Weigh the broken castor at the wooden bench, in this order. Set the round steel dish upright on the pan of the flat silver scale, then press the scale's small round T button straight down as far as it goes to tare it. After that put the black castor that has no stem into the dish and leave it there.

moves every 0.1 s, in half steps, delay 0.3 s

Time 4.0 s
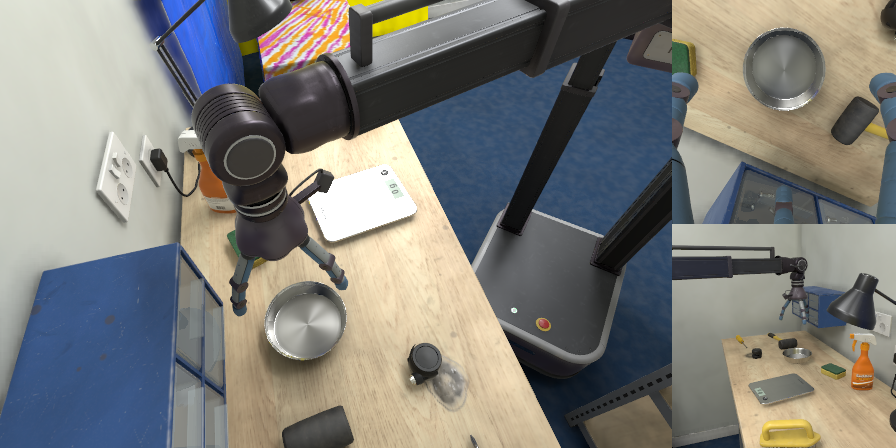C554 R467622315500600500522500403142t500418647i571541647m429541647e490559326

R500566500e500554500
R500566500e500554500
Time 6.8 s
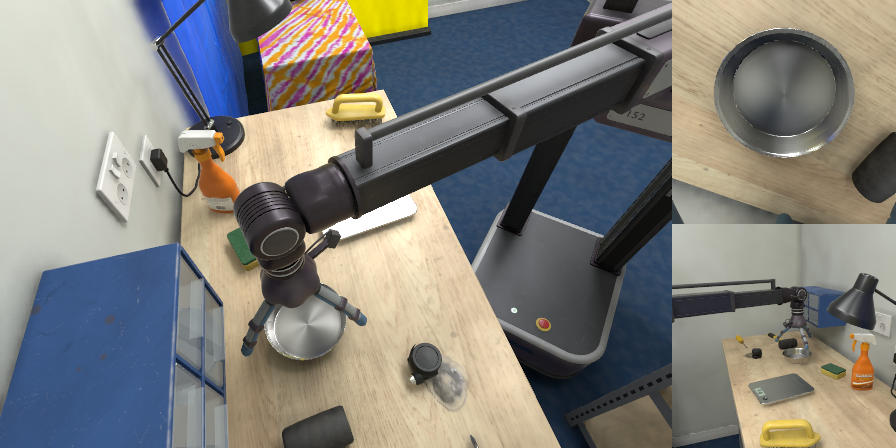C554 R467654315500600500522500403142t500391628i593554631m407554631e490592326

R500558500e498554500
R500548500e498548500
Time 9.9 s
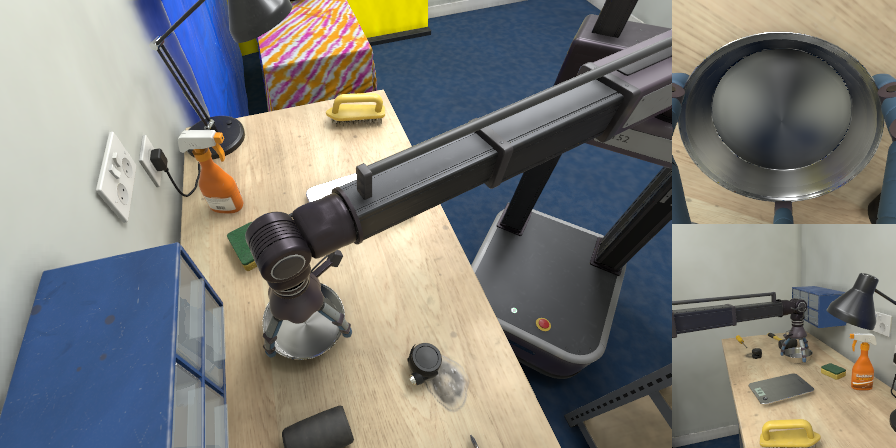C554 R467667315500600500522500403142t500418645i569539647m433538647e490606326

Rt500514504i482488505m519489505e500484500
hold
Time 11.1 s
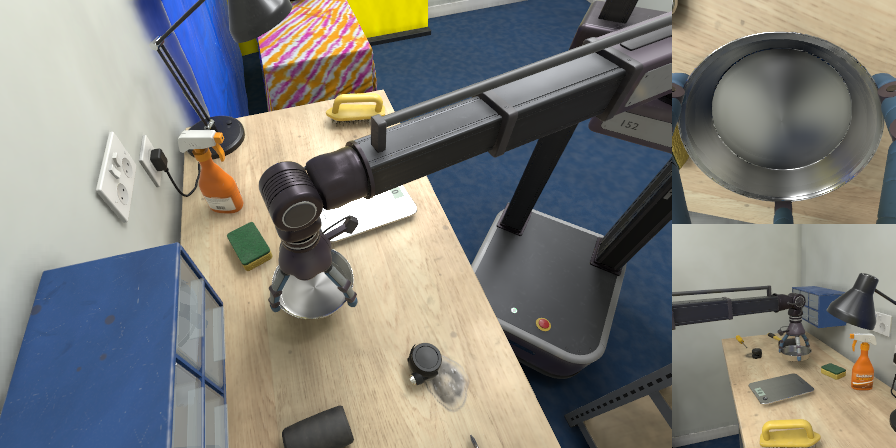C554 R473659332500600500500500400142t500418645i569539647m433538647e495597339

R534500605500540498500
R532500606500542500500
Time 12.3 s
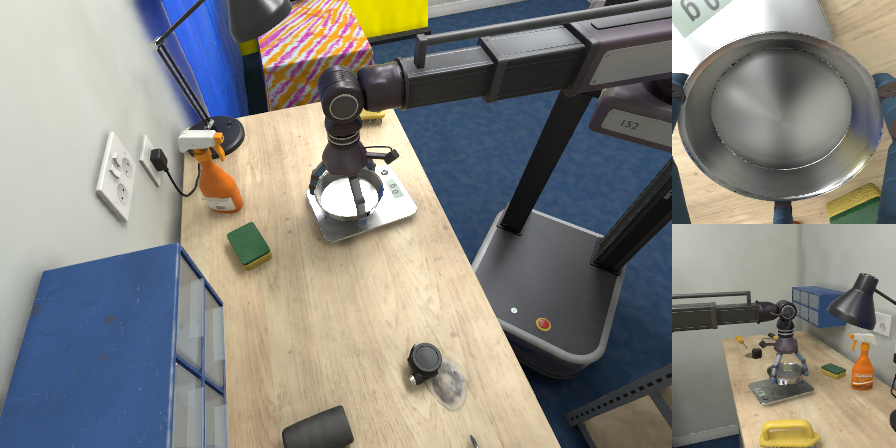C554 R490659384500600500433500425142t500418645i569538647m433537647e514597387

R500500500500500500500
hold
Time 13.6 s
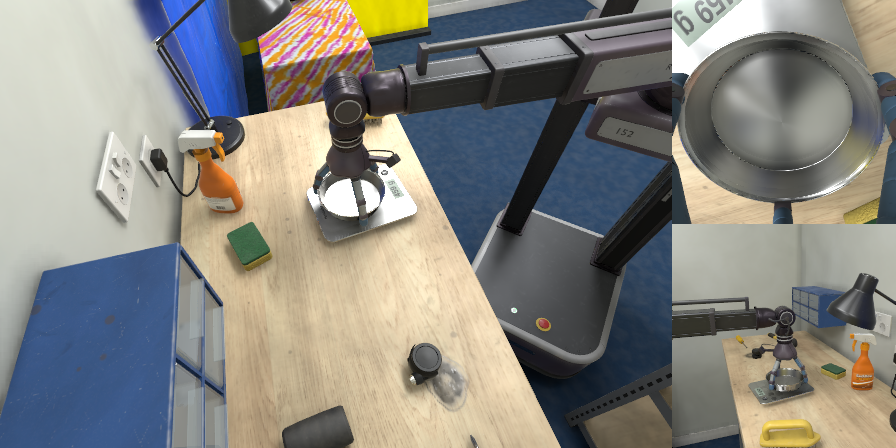C554 R491664387500600501431500428142t500417645i569538647m432537647e516602390

hold
hold
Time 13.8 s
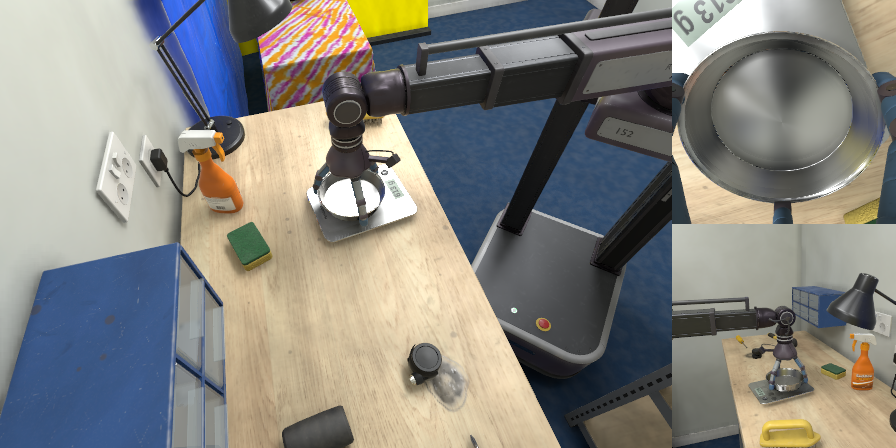C554 R491664387500600501431500428142t500417645i570538647m432537647e516602390

hold
R500498500
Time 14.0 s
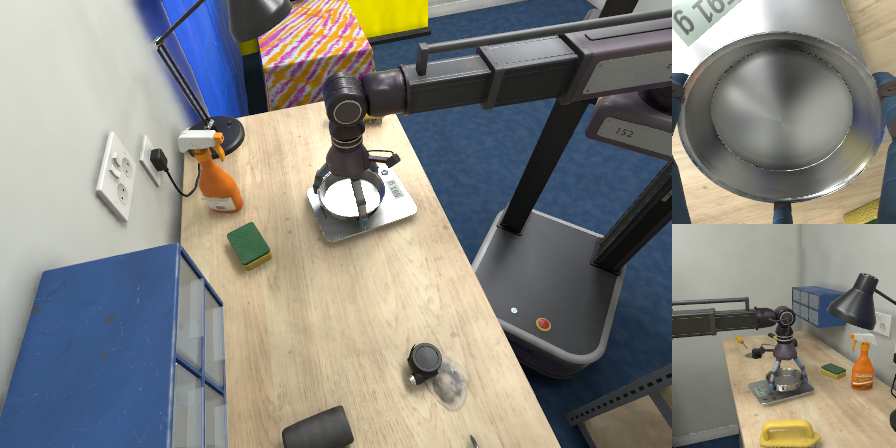C554 R491664387500600501431500428142t500417645i570538647m432537647e516602390

hold
hold
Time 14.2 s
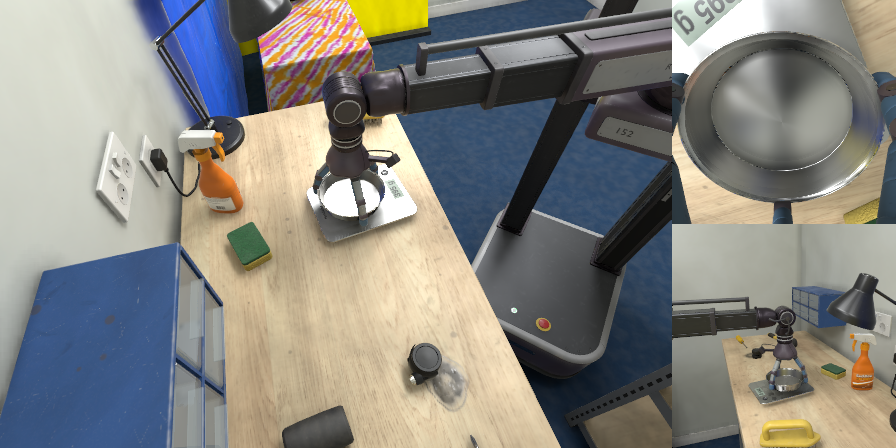C554 R491664387500600501431501428142t500417645i570538647m432537647e516602390

R500500500
R500498500
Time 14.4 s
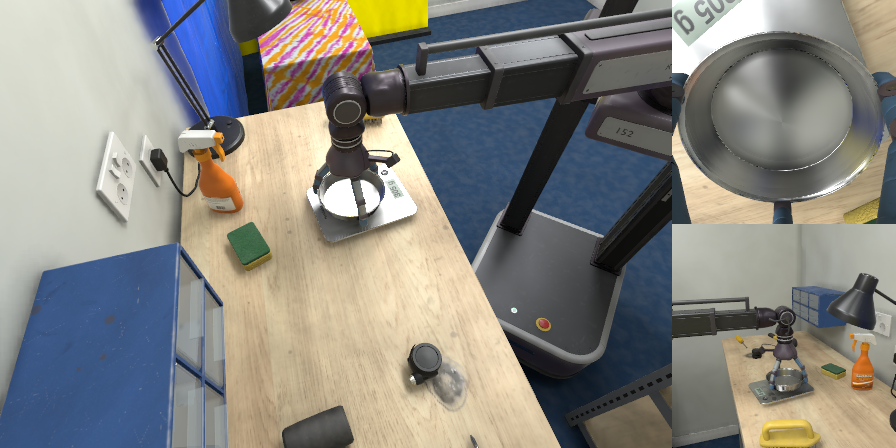C554 R491664387500600501431501428142t500418645i570538647m432537648e516602390

hold
hold
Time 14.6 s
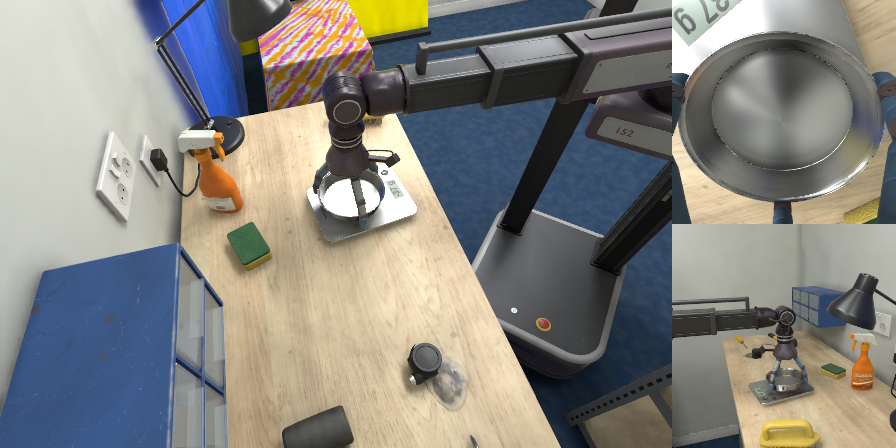C554 R491664387500600501431501428142t500418645i570538647m432537648e516602390

hold
R500502500t500515505i486491505m514488505
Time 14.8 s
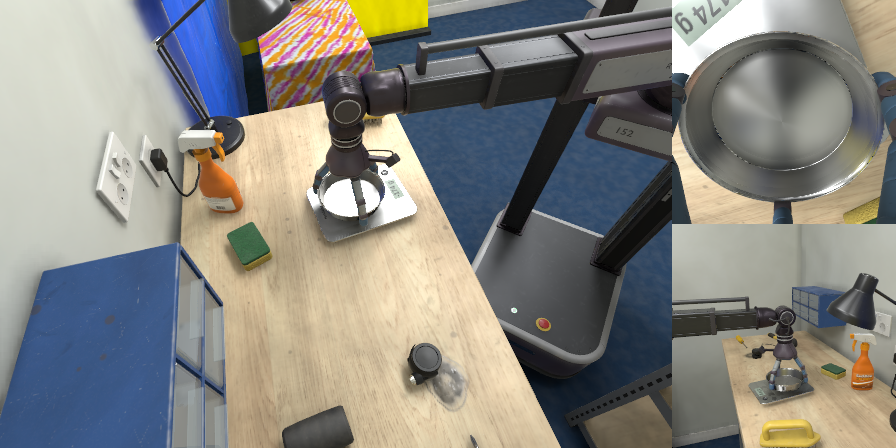C554 R491664387500600501431501428142t500418645i570538647m432537648e516602390

Rt500507502i494496502m506495502
Rt500499500i500500501m500500501
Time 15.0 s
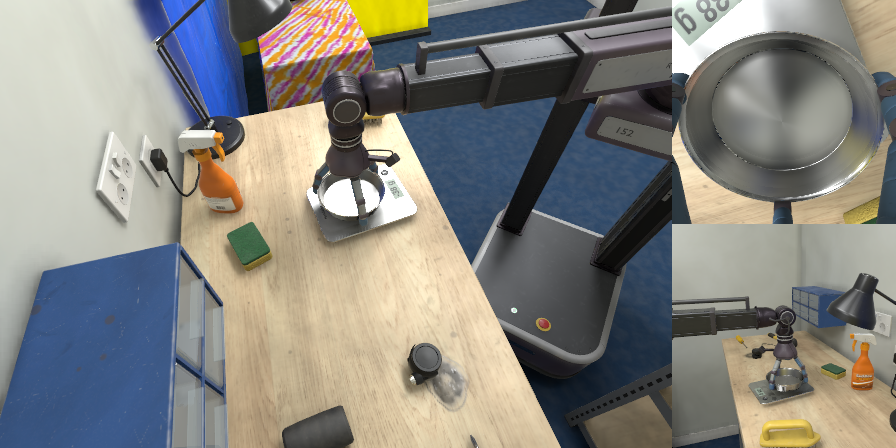C554 R491663387500600500431500428142t500418645i570538647m432537648e516602390

Rt500499500i501500500m500500501
Rt500498500i501500500m500500501
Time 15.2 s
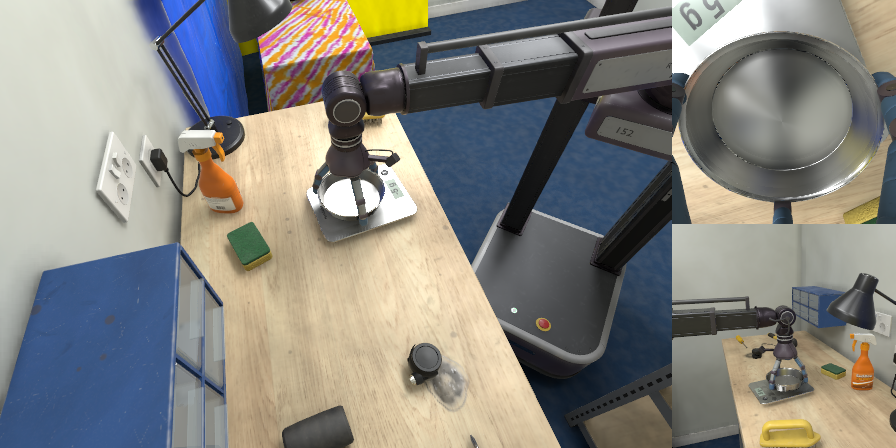C554 R491663387500600500431500428142t500418645i570538647m432537648e516602390

Rt500499500i501500500m500499500
Rt500497499i502501499m499501499
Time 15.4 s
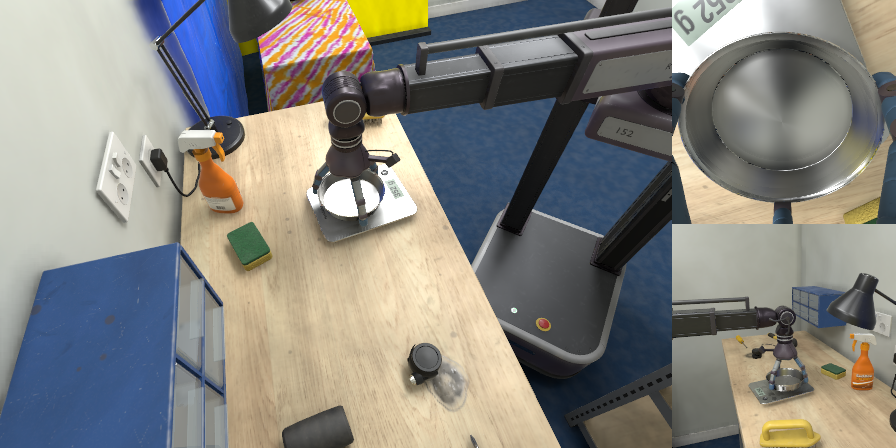C554 R491664387500600501431501428142t500417645i571539646m431538647e516602390

Rt500494496i506504496m494504495
Rt500496497i506505495m492506494
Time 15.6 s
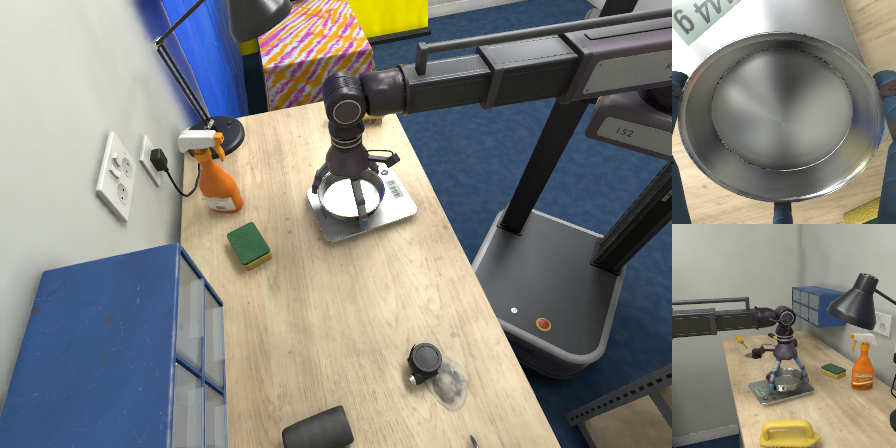C554 R491664387500600501431500428142t500415644i572540646m429539647e516602390

Rt500498499i503504497m495505496
Rt500501501m498502499
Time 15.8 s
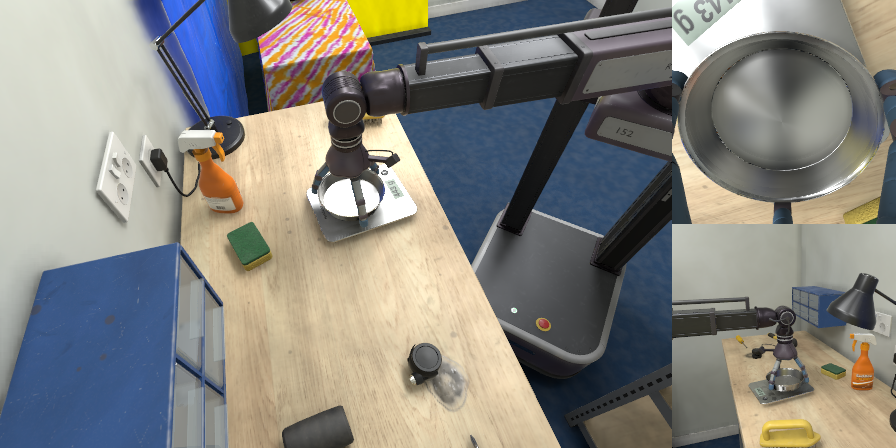C554 R491664387500600501431500428142t500413644i573540646m429539647e516602390

hold
Ri499500501
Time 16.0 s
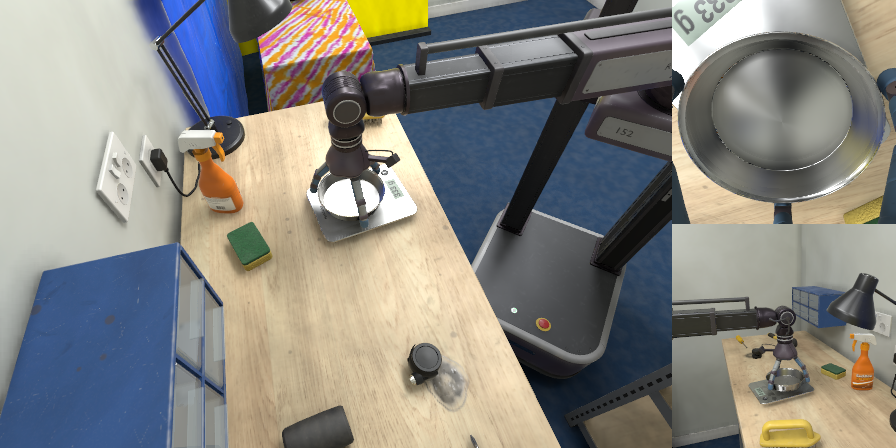C554 R491664387500600500431500428142t500410642i577542643m425542644e516602390

hold
hold
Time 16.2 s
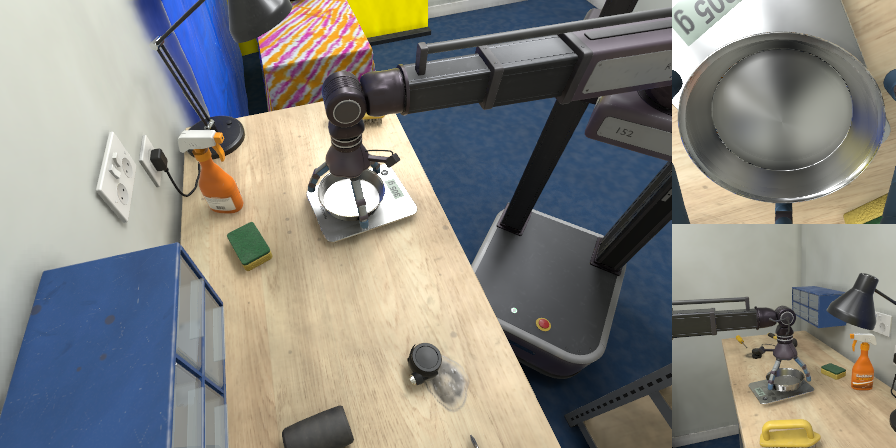C554 R491664387500600500431500428142t500410642i578544642m422545642e516602390

R500496500
R500486500e502486500
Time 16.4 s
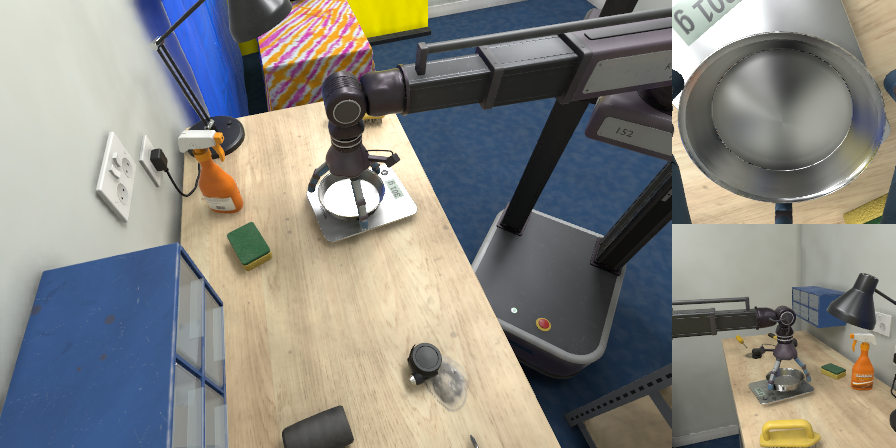C554 R491664387500600500431500428142t500410642i578545642m423544642e516602390

R500470500e502470500
R500454500e502458500
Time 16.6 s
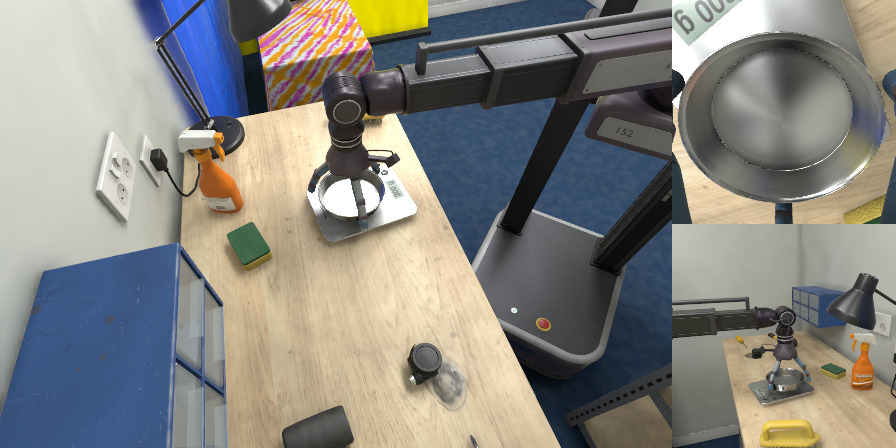C554 R491664387500600500431500428142t500411642i577544643m423544643e516602390

R500450500e502450500
R500460500e502460500
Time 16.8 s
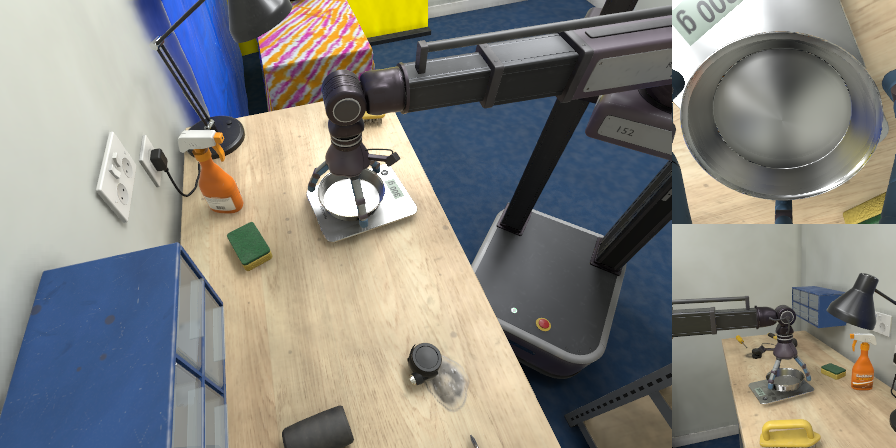C554 R491662387500600500431500428142t500411642i577544643m423544643e516601390

R500478500e502478500
hold
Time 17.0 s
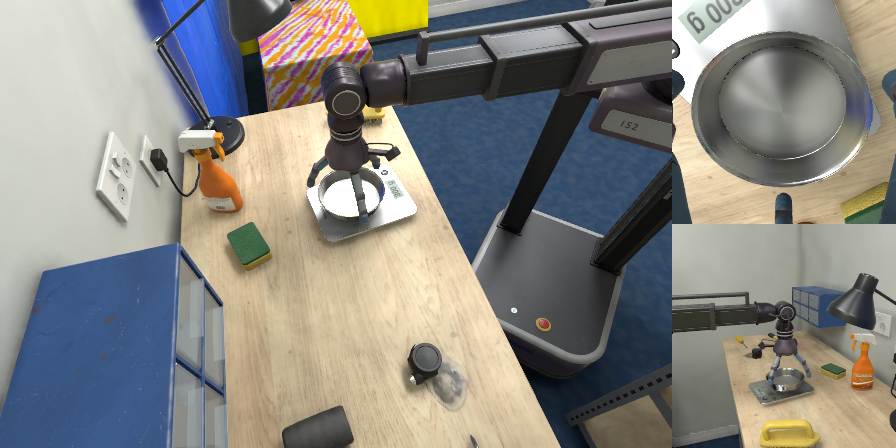C554 R491658387500600500431500428142t500411642i577544643m423544643e516598390

hold
hold
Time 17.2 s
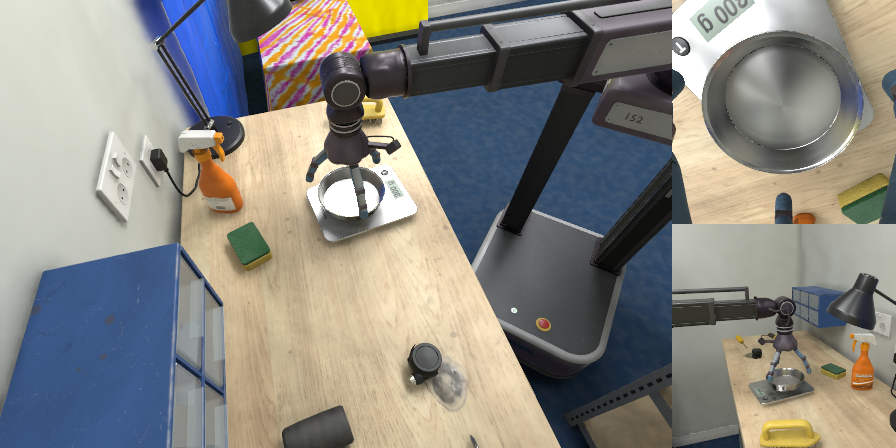C554 R491654387500600500431500428142t500411642i577544643m423544643e516594390

Rt500508504i496498502m504498503
Rt500539514i480490510m519489510
Rt500571512i460480514m538478514
Rt500594496i444472511m555468510
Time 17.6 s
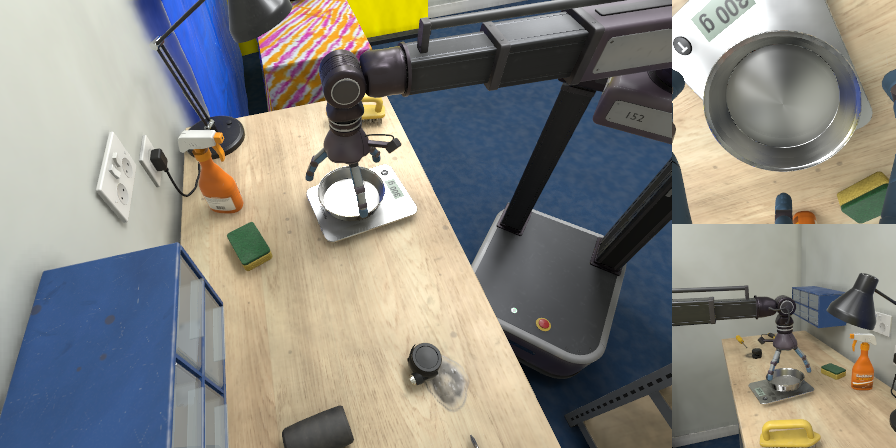C554 R491654387500600500431500428142t500411642i577544643m423544643e516593390

Rt500584478i455478505m543475505
Rt500556474i474487500m525485501
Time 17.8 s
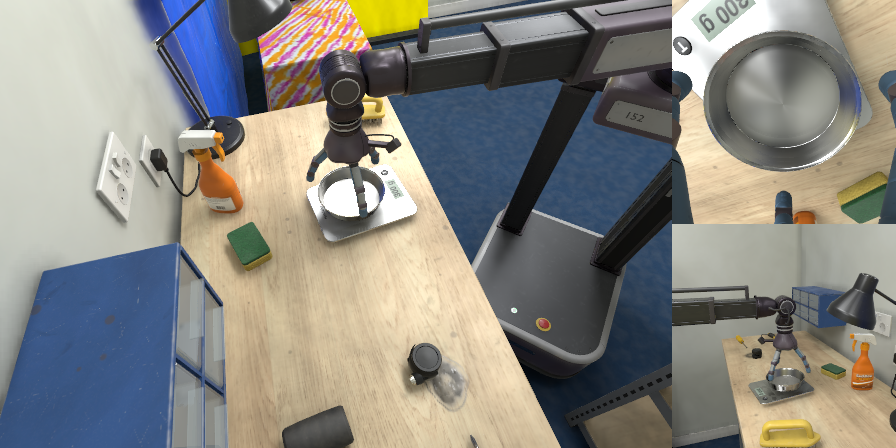C554 R491654387500600500431500428142t500421648i572542645m427542646e516593390

Rt500521487i490495499
Rt500504497i493496498m508495498
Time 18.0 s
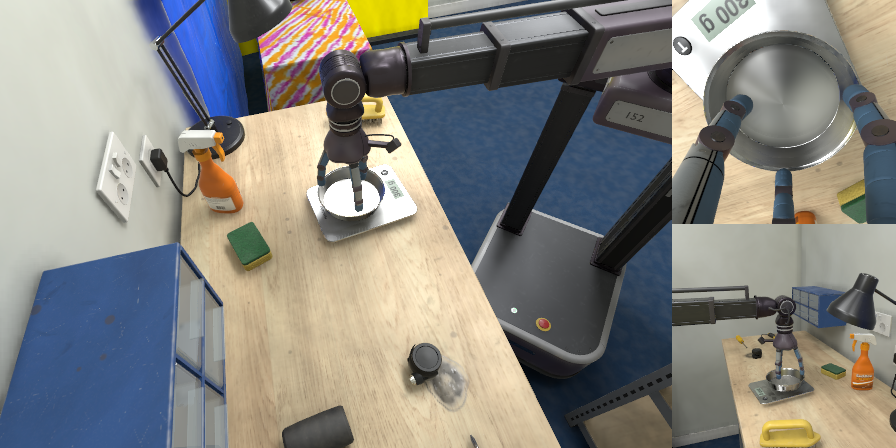C554 R491654387500600500431500428070t500477657i545529656m454526656e516593390

Rt500492506i491493491m513493490
Rt500481511i493493474m509496473
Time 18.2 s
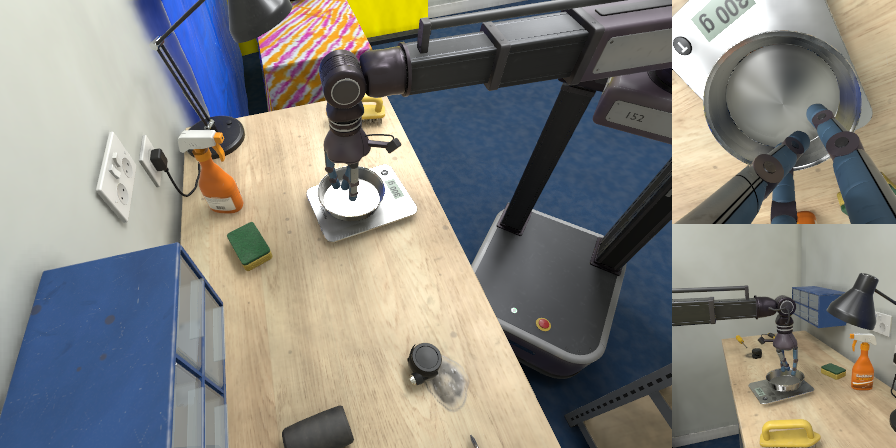C554 R491654387500600500431500428035t500523638i521517657m476513657e516593390

Rt500474512i502497458m502499458
Rt500481507i507501462m492505462
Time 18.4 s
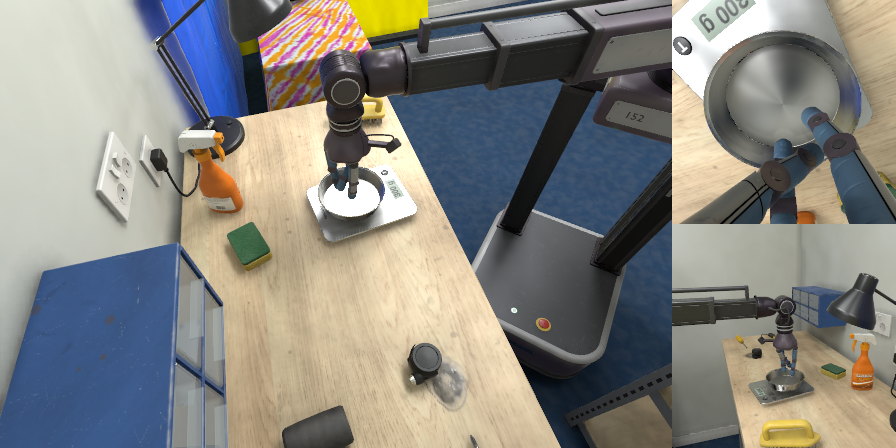C554 R491654387500600500431500428034t500528635i518515656m479511657e516593390

Rt500481508i504503477
Rt500491503i502502489m498504491
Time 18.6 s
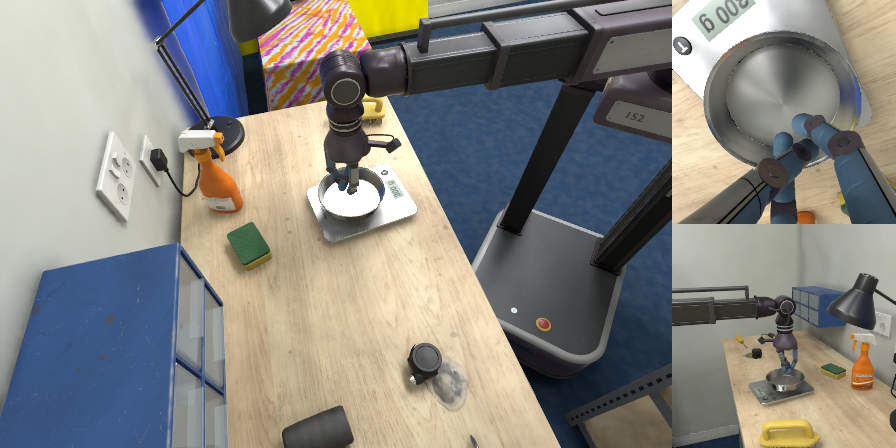C554 R491654387500600500431500428013t500521640i509508647m491505647e516593390

Rt500496501i502501497m498502497
Ri501501497
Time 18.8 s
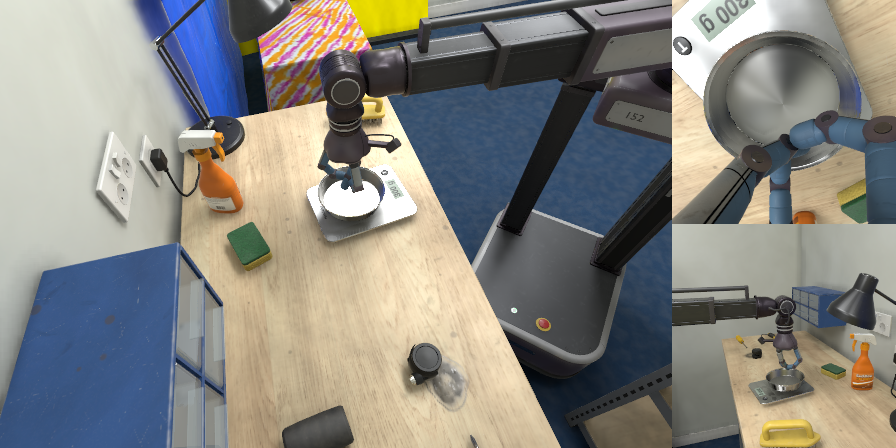C554 R491654387500600500431500428011t500510643i514507620m486505620e516593390

R508500506
R520500518
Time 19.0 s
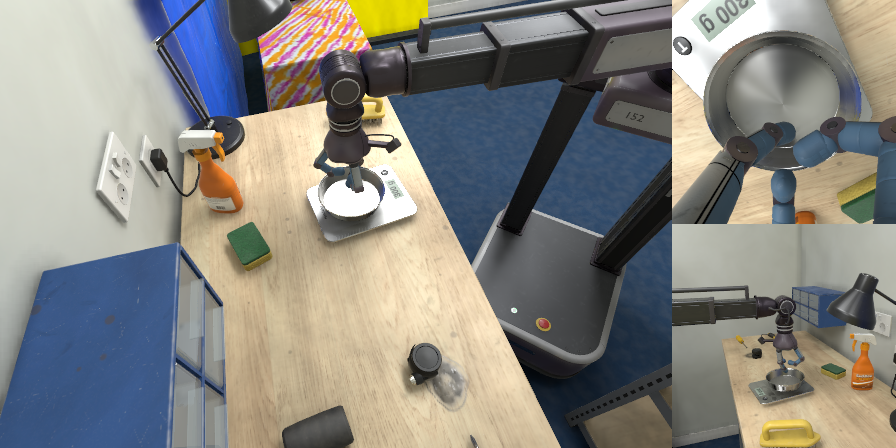C554 R491654387500600500431500428009t500502647i515509611m484509610e516593390

R535500537
R549500551
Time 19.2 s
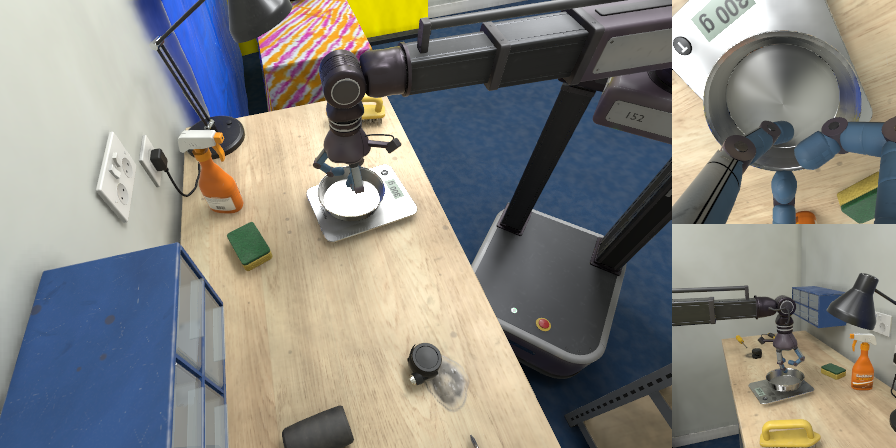C554 R491654387500600500431500428009t500501647i516509609m484509609e516593390

R559500561
R563500567
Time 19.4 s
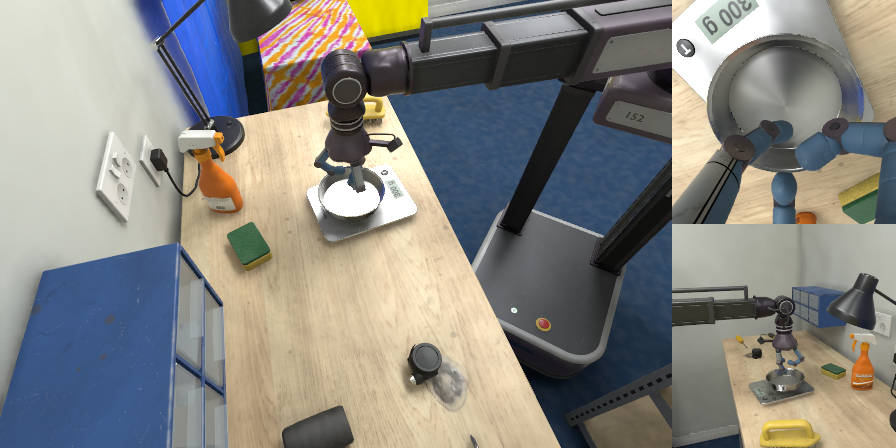C554 R492654388500600500431500428009t500500647i516509608m484510609e517593391

R563500565
R557500561
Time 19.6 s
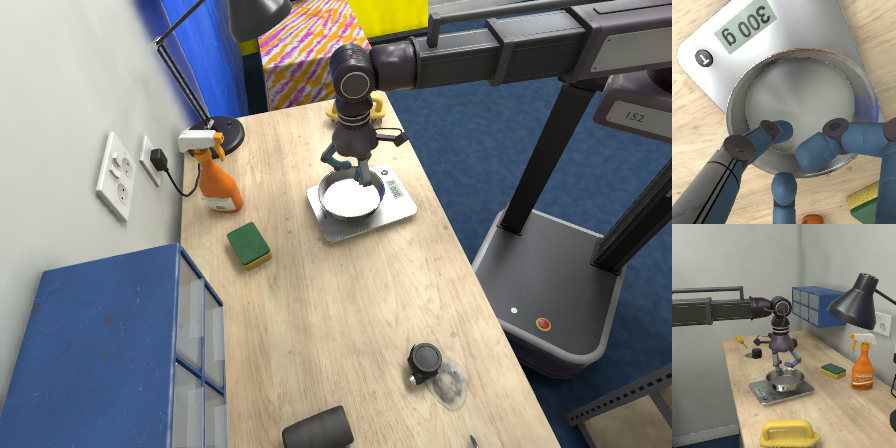C554 R496654392500600500431500428009t500500647i516509608m484510609e521593395

R547500549
R535500539
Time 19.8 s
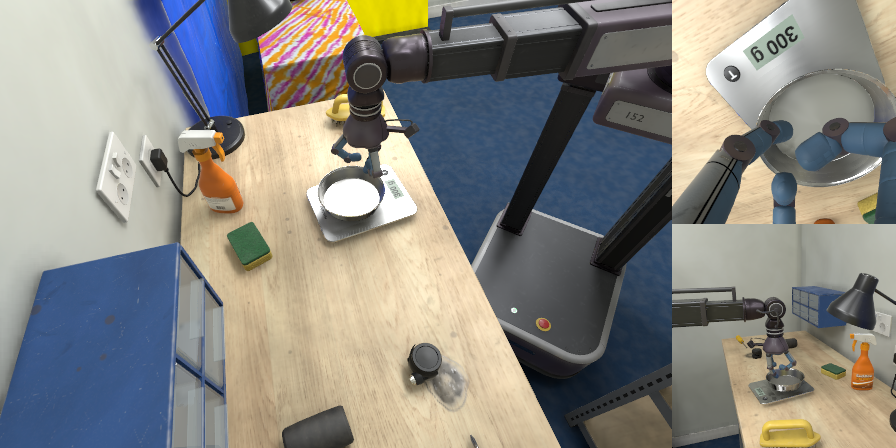C554 R502654398500600500431500428009t500500647i516509608m484510609e527593400

R522500524
hold
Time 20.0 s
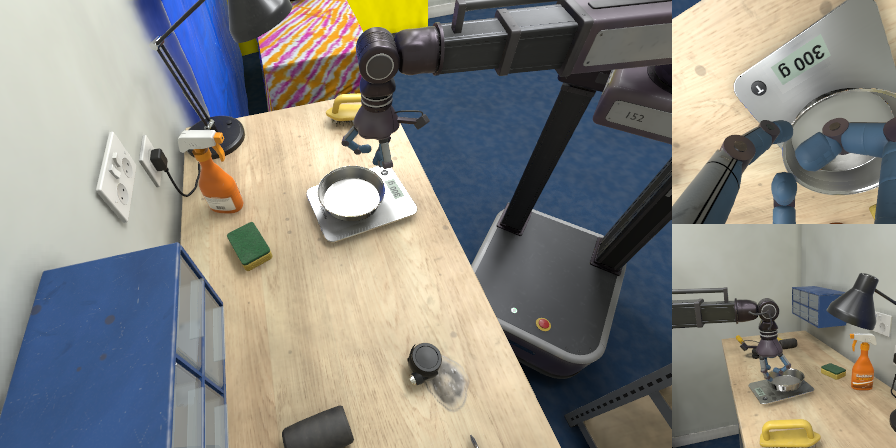C554 R507654404500600500431500428009t500500647i516509608m484510609e532593405

hold
hold
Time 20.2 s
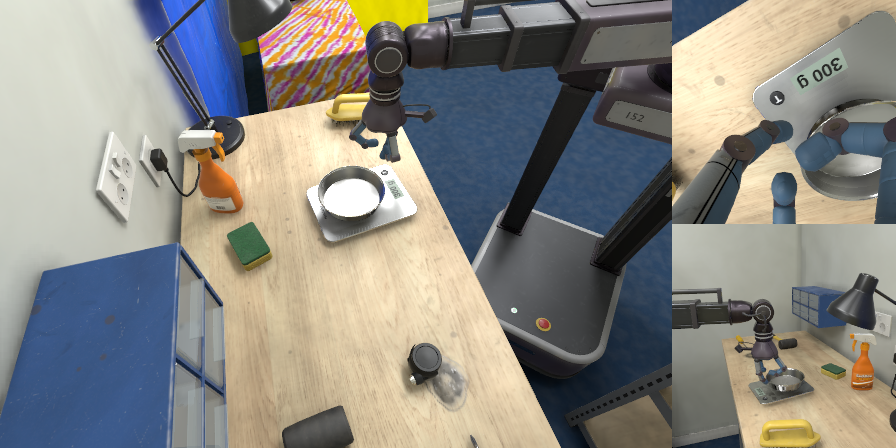C554 R511654407500600500431500428009t500500647i516509608m484510609e536593408

R500502498
R500512500e502512500
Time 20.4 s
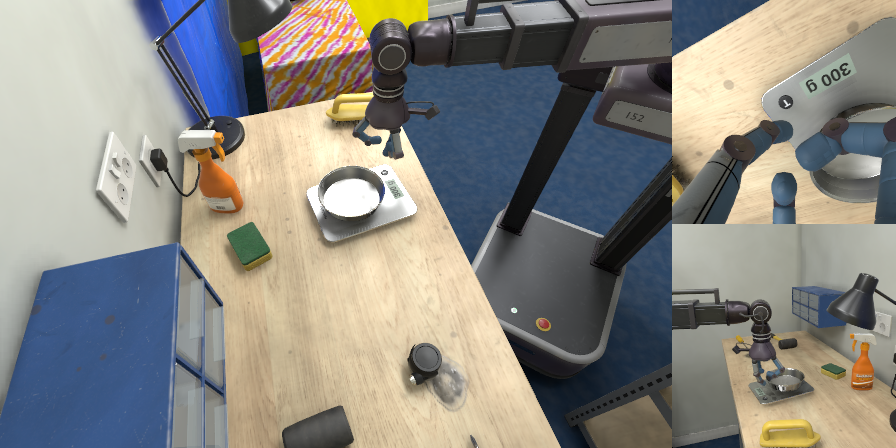C554 R512654409500600500431500428009t500500647i516509608m484510609e537593409

R500528500e502528500
R500546500e502542502
R500554500e502552500
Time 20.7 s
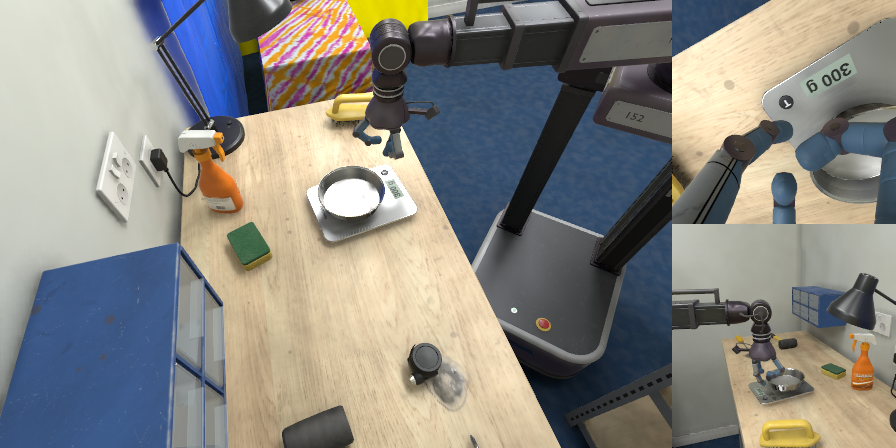C554 R512654409500600500431500428009t500500647i516509608m484510609e537593409

R500552500e502552500
R500538500e502540500
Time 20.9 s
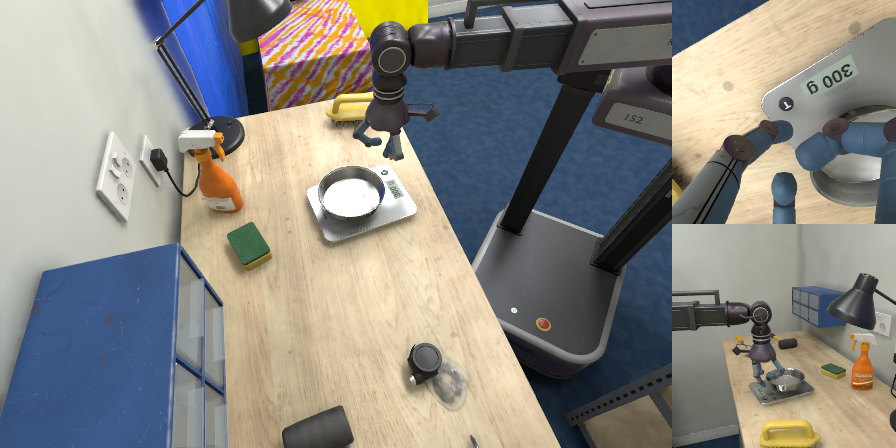C554 R512656409500600500431500428009t500500647i516509608m484510609e537595409

hold
hold
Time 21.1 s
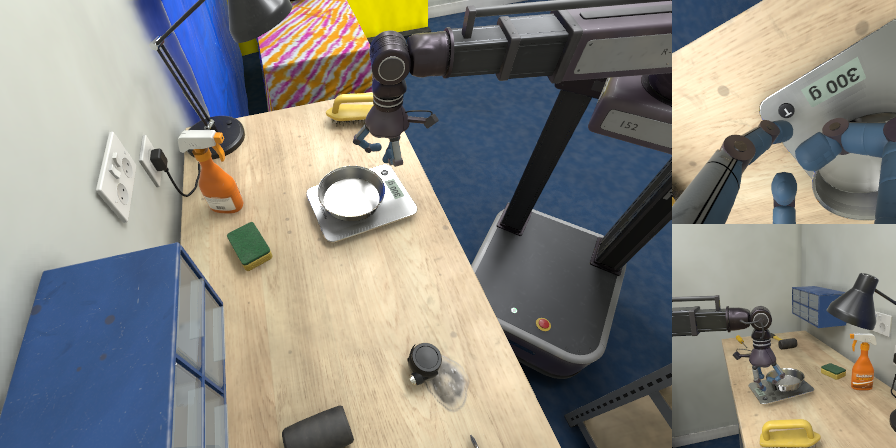C554 R512661409500600500431500428009t500500647i516509608m484510609e537599409

hold
R500500500
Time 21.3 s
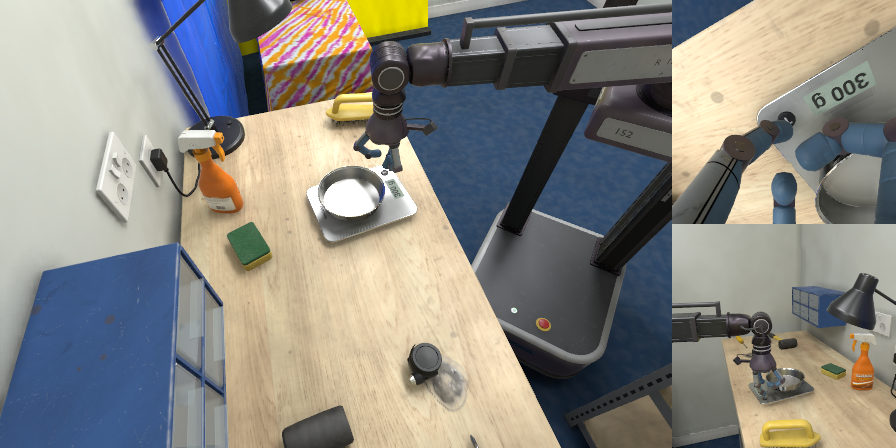C554 R512665409500600500431500428009t500500647i516509608m484510609e537603409

hold
R500502500
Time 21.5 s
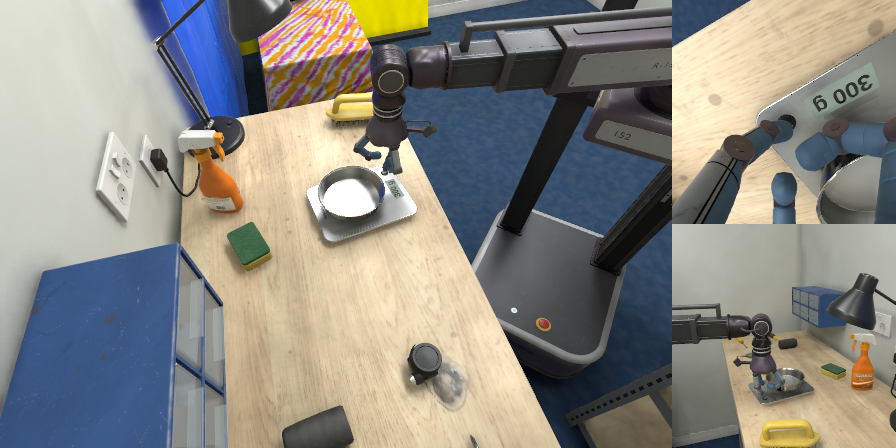C554 R512666409500600500431500428009t500500647i516509608m484510609e537604409

R500504500
R500508500
R500510500
R500510500
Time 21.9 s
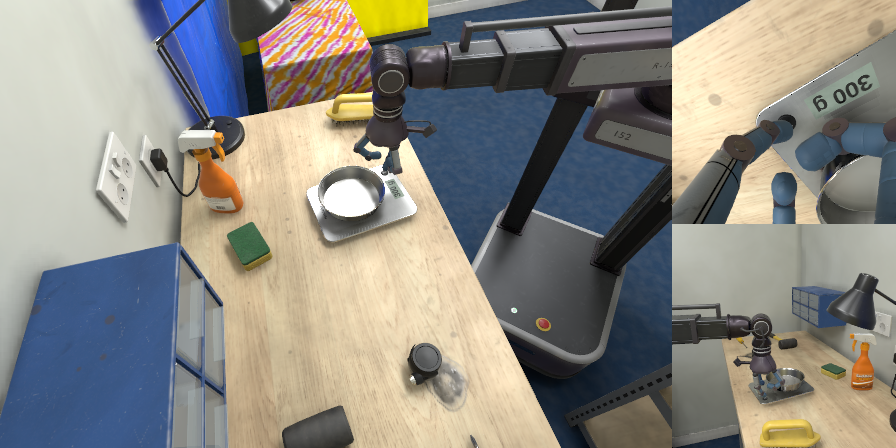C554 R512666409500600500431500428009t500500647i516509608m484510609e537604409

R500510500
R500510498
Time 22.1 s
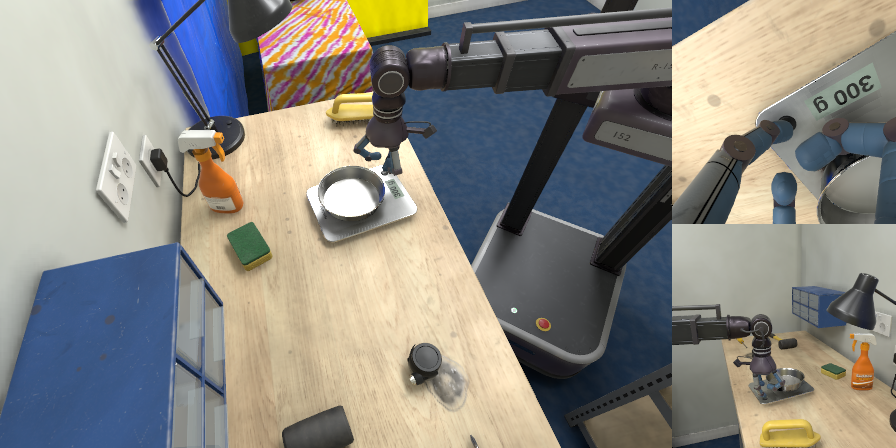C554 R512667409500600500431500428009t500500647i516509608m484510609e537605409

R500510498
R498498498e500498500
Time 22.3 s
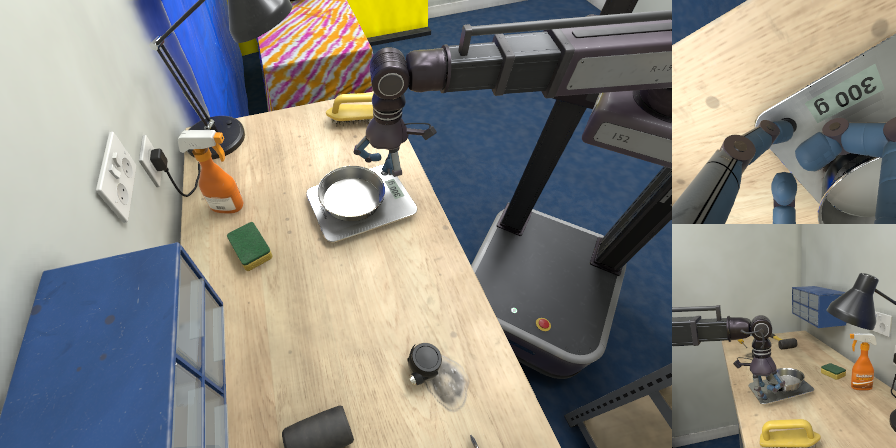C554 R512667409500600500431500428009t500500647i516509608m484510609e537606409

Rt500496503
Rt500495503
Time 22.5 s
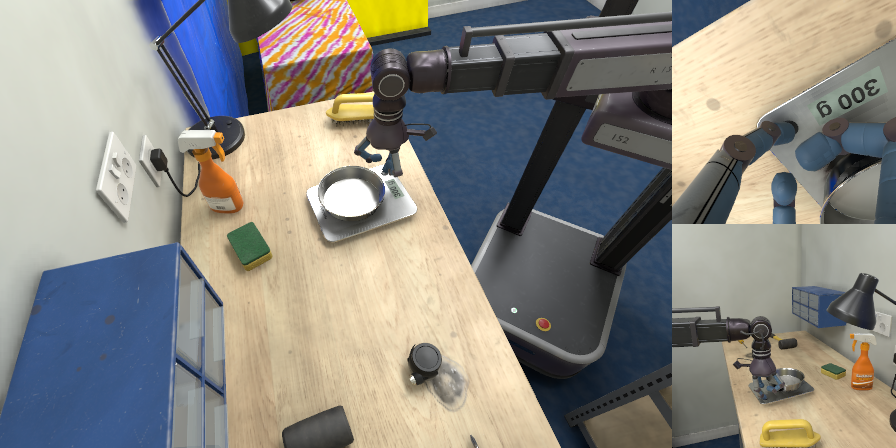C554 R513668409500600501431501428011t500503645i516509608m484510609e537607409

Rt500496502
Rt500496502
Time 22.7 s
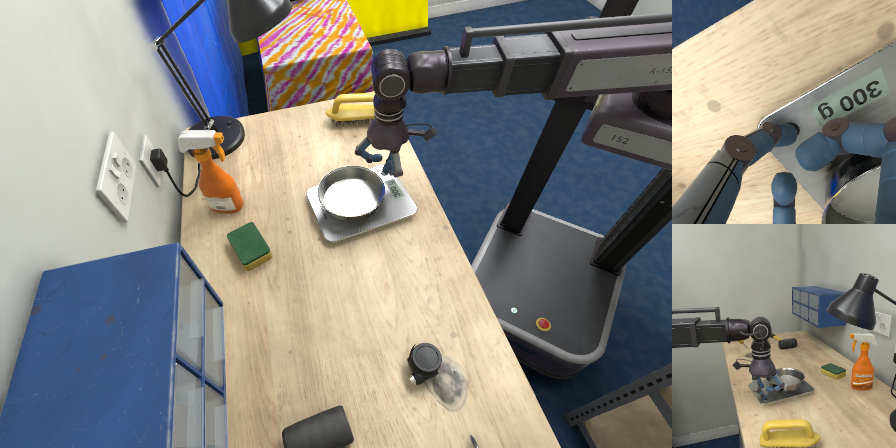C554 R513668409500600500431500428011t500503645i516509608m484510609e538607409

hold
R500492500t500496502e500492500
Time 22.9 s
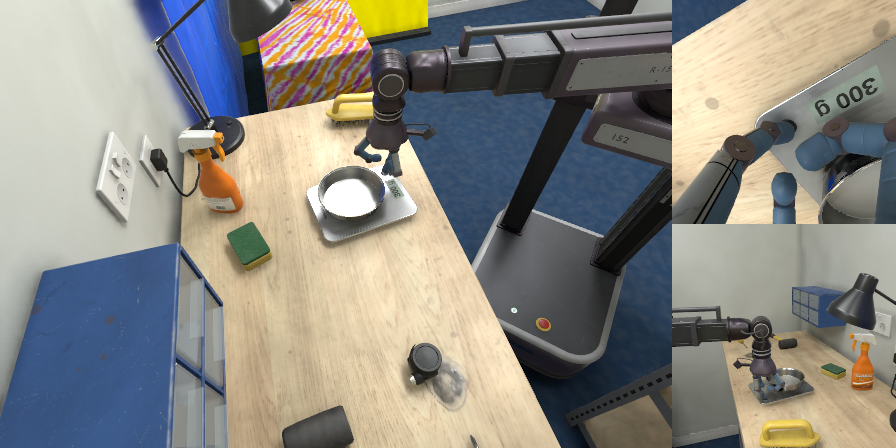C554 R512668409500600500431500428010t500501646i516509608m484510609e537606409

R500476500e500476500
R500456500t500496502e500460500
R500442500t500500501e500448500
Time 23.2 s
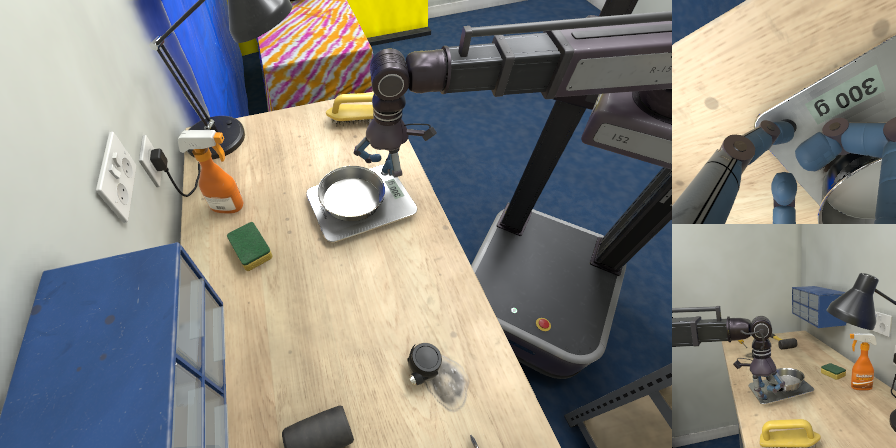C554 R512668409500600500431500428010t500501646i516509608m484510609e537606409

R500440500t500502499e500446500
R500446500e500446500
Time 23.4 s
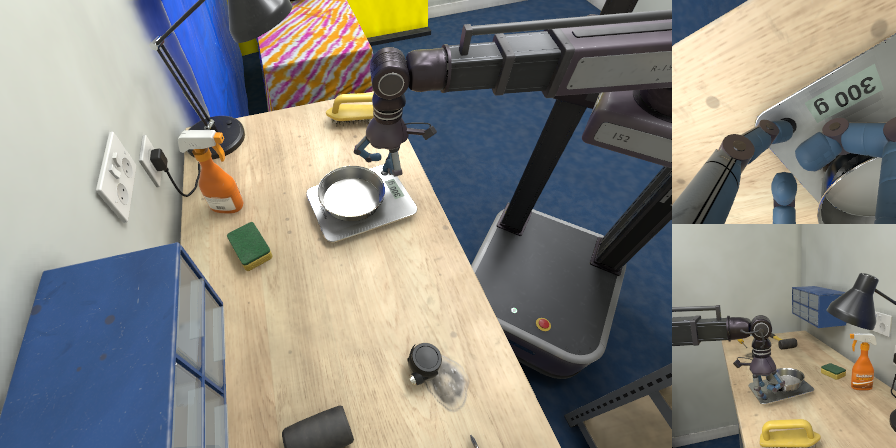C554 R512666409500600500431500428010t500499647i516509608m484510609e537605409

R500462500e500462500
hold
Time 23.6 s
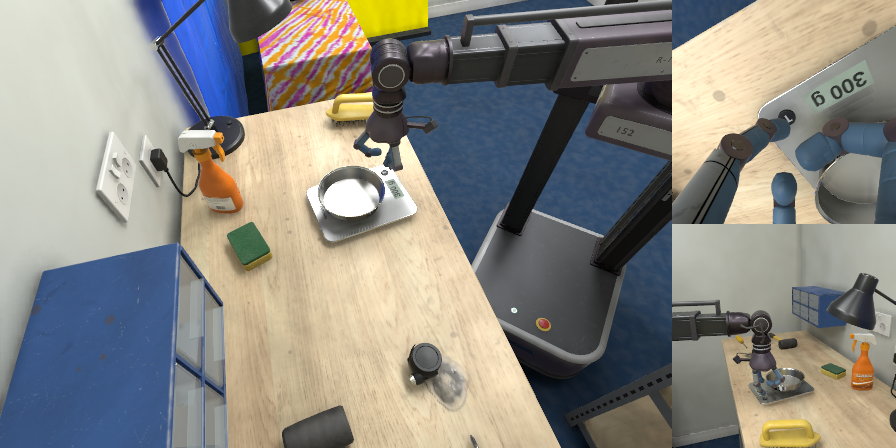C554 R512662409500600500431500428011t500497648i516509608m484510609e537600409

R500496500
hold
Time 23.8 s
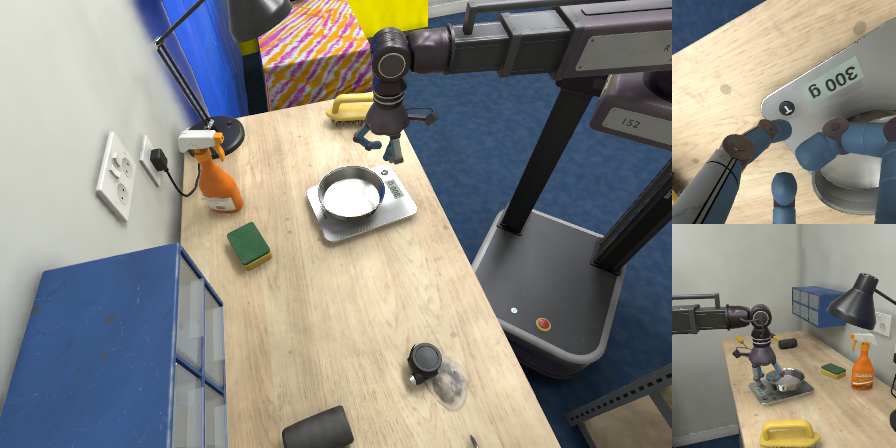C554 R512657409500600500431500428010t500499647i516509608m484510609e537595409

hold
hold
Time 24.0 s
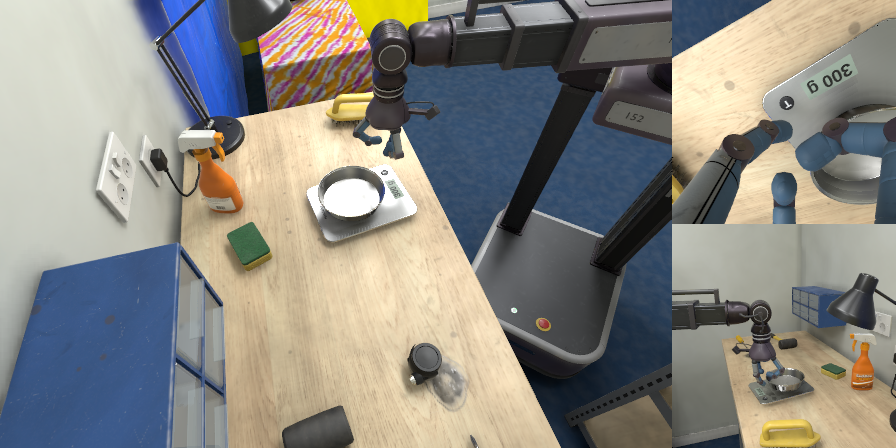C554 R512654409500600500431500428009t500500647i516509608m484510609e537593409

Rt500497501i501500503m499500502
Rt500479507i507504519m493504519
